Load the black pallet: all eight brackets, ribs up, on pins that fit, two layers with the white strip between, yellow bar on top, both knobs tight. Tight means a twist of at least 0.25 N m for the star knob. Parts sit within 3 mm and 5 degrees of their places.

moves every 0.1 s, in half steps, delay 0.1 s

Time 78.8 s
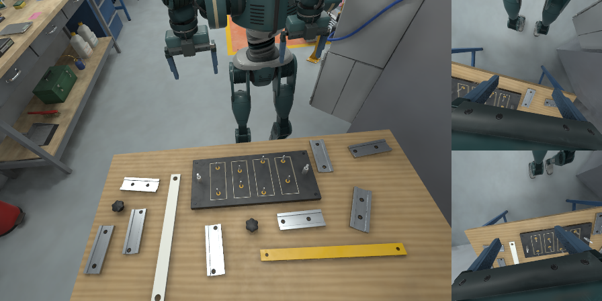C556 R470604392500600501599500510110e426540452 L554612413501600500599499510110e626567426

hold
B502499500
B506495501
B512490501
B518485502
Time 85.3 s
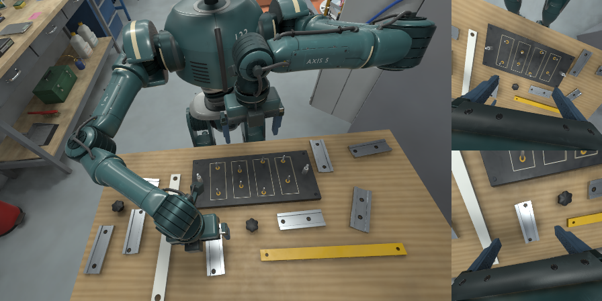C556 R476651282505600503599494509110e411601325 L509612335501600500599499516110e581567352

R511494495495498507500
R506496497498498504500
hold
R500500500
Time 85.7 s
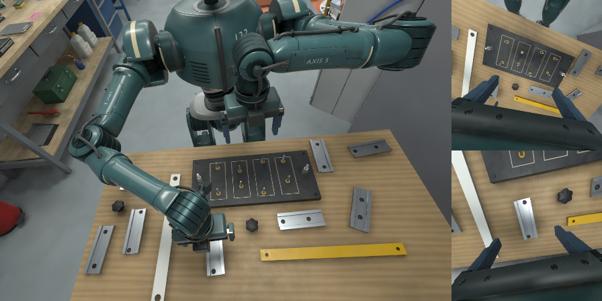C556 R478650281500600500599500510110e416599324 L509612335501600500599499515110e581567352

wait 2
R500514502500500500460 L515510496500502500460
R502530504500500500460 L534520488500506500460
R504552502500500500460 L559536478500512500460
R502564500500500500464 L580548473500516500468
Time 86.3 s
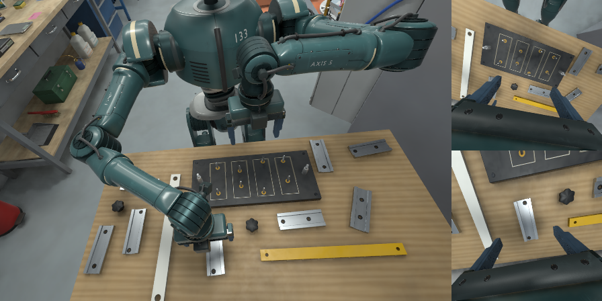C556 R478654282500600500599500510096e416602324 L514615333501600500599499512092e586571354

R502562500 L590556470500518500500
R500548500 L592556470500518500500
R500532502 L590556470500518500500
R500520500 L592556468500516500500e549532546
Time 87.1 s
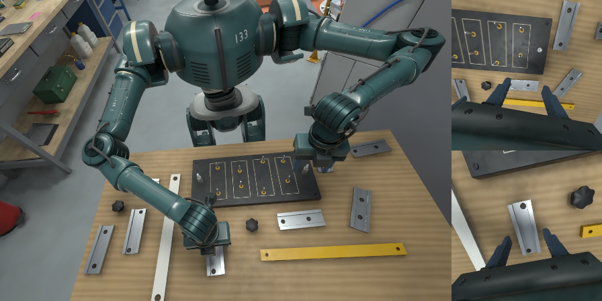C556 R478668282500600500599500510064e417608325 L552639321501600500599500486064e608586372

L592556468498518500500
L590556468498518500500
L592556470500518500500
L592556470500518498500e507516513
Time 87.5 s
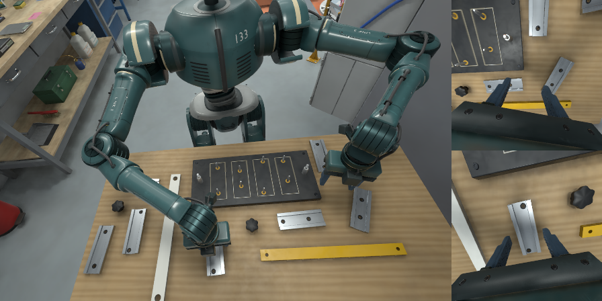C556 R478668282500600500599500510064e417608325 L570649315500600500597500475064e611590377

L584554471498516498500e503510506
L571548474498514500500
R500502500 L555542480500510500500
L538534486500508500500
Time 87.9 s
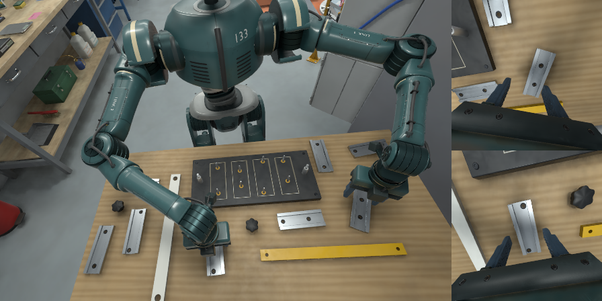C556 R478668282500600500599500510064e417607325 L588661310500600501593500464064e612594379

L521524492
L510518497
L502512498
hold
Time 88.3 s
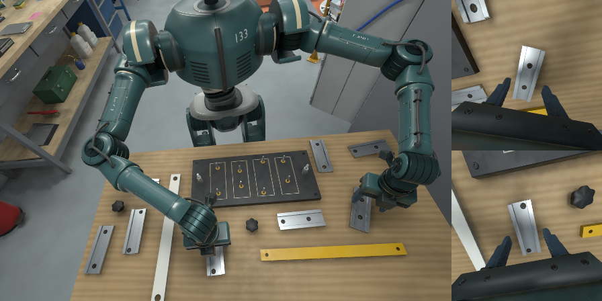C556 R478668282500600500599500510064e417607325 L593667308500600501592501460064e611596378

hold
L500500500
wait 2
R498512502
R498526502
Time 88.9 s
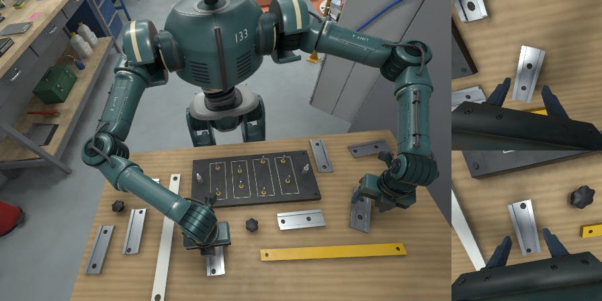C556 R478668282500600500599500510064e417607325 L593667308500600501592500461064e611596378

R498538502502500498500
R498540502
R500532502
R500520500
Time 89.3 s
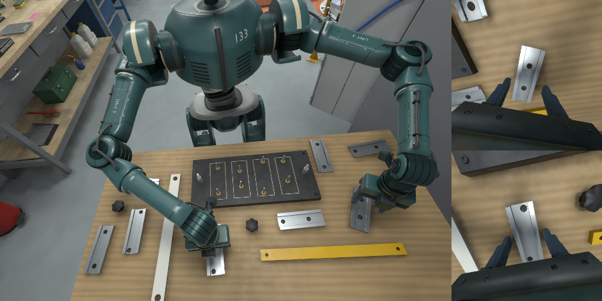C556 R477676282501600501599499510064e417611326 L593667308500600501592500461064e611596378

R500510500
R500504500
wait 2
R500500500500500500476
hold
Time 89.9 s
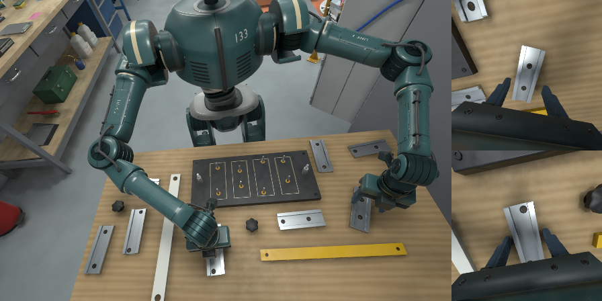C556 R478678282501600501599499510064e417612326 L593667308500600501592500461064e611596378

hold
hold
hold
hold
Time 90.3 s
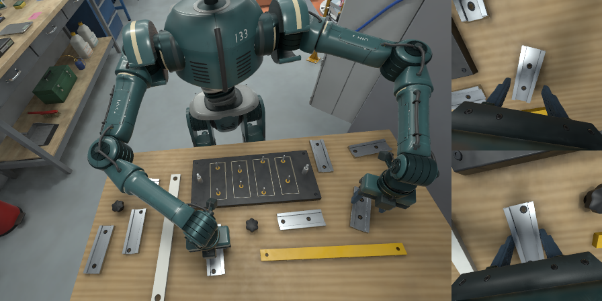C556 R478678282501600501599499510051e417612326 L593667308500600501592500461064e611596378

R500492500
R500478500
R505454507
R514430518
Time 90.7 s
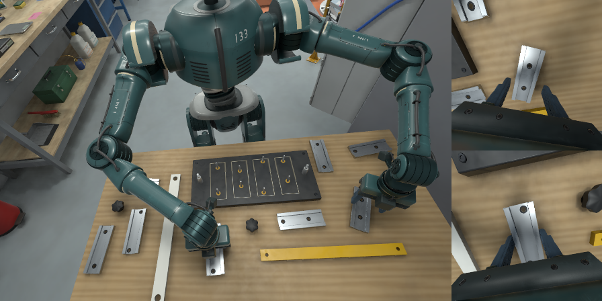C556 R478673283501600501599499510051e417610326 L593667308500600501592500461064e611596378

R528426535
R544444559500502502500
R556466575
R561484581500502500500
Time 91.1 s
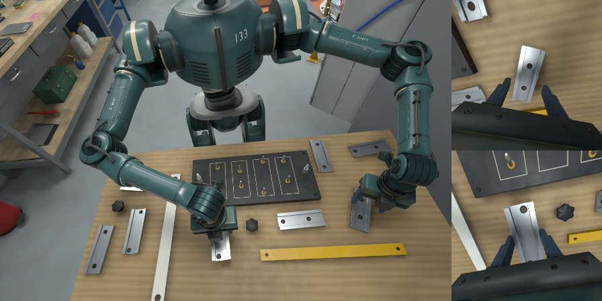C556 R485662292500600500600500509051e416606325 L593667308500600501592500461064e611596378

R563494582
R561496583500502500500
R561496583500502500500
R563496584500502500500
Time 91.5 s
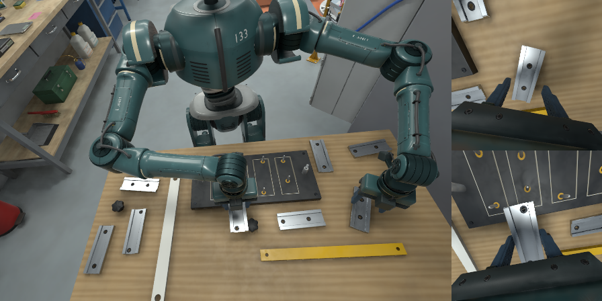C556 R498660310500600500600500508051e423607324 L593667308500600501592500461064e611596378

R563496582502502500500
R563496582502502500500
R558498575500502498500
R549498566
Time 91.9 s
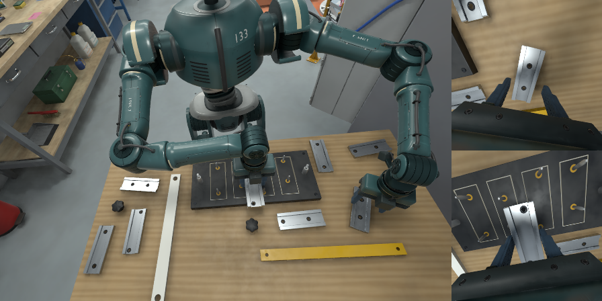C556 R511659327500600501600500506051e434608324 L593667308500600501592500461064e611596378

R538502553500502500500
R530504540
R521506527
R510508515
